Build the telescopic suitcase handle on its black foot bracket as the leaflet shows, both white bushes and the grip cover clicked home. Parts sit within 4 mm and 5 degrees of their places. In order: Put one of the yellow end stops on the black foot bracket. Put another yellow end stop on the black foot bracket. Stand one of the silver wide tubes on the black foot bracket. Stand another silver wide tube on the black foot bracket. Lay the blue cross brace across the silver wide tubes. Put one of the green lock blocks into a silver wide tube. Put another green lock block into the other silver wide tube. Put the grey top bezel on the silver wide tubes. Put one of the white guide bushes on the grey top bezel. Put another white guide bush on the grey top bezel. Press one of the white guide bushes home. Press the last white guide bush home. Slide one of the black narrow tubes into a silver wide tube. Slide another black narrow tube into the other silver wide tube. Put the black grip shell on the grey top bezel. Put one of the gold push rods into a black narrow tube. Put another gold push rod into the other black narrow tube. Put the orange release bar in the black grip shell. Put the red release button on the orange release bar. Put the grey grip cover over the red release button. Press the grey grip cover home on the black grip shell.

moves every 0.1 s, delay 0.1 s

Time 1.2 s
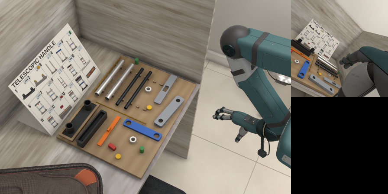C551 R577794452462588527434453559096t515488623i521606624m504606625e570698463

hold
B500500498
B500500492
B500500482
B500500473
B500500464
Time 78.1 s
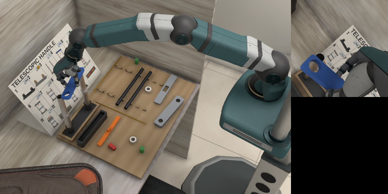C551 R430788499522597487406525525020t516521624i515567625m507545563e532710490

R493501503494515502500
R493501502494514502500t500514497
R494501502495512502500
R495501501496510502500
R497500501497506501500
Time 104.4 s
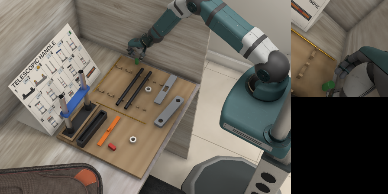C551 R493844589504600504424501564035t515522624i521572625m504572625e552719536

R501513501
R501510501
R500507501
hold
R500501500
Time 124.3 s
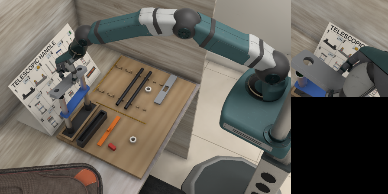C551 R428787503506596472416520550024t515520624i515571625m506545563e535706492

R501502499501497500500
R501501499
R501500499500499500500
hold
hold
R501499499501498500500
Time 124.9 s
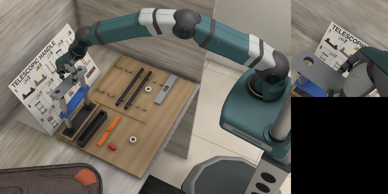C551 R428788503507596473415520548024t515520624i515571625m506545563e535706492

R502500498502496500500
R502500498502495500500
R501501498502496499500
R501501498501496498500
R501502498501497498500
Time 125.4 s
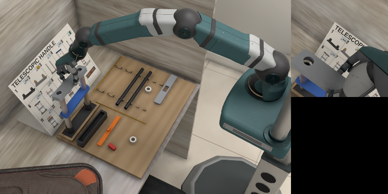C551 R429788502509597476412519544024t515520624i515571625m506545563e535706492

R501502499501498500500
R501502500500500502500
R501502501500501506500
R502502501500502509500
R502501500501501510500
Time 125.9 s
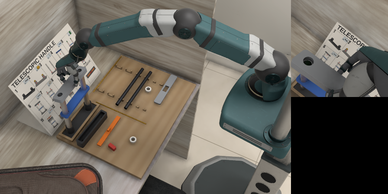C551 R429789502508597478411517542024t515520624i515571625m506545563e535705491

R502501500501501508500
R501501500500500505500
R501500500500500502500
hold
hold
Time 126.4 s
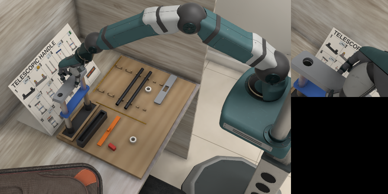C551 R429790502496598479410506543024t515520624i515571625m506545563e538700491

hold
R501501501500501501500
R501502502500501503500
R502502502500502504500
R502502501500501504500
Rt500510498i501490498
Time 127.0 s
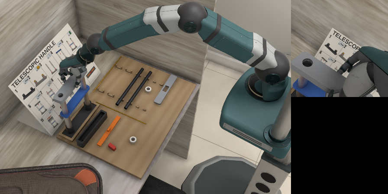C551 R430790502492597479411503545024t515520624i515571625m506545563e539699491

R501501501500500501500t500503500i500496500
Rt500499500i500501500
R500501500t500497500i500503500
Rt500495500i500505500
Rt500490500i500512500m500499505
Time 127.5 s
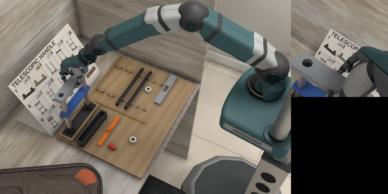C551 R430791503490597479411501545027t515518624i515573625m506545563e539698491

Rt500493500i500510500m500499506
Rt500496500i500506500m500500506
Rm500500506
Rm500500505
Rm500499505
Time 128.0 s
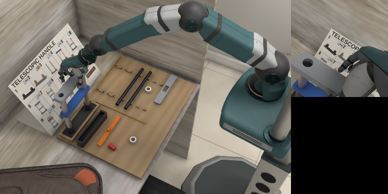C551 R430791503490597479411501545039t515510624i515584626m506544569e539698491

Rt500501500
hold
hold
hold
R500497500
